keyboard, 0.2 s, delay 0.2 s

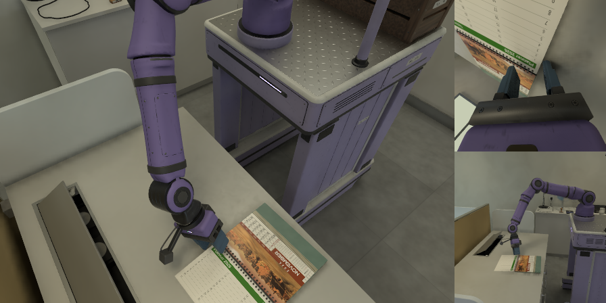R -27 733 341, 47 87 -18, -77 50 39, 44. Camera 761, 1 75 66, 100 -1 0

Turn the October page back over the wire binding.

> a3 r5 s2 k3 l7
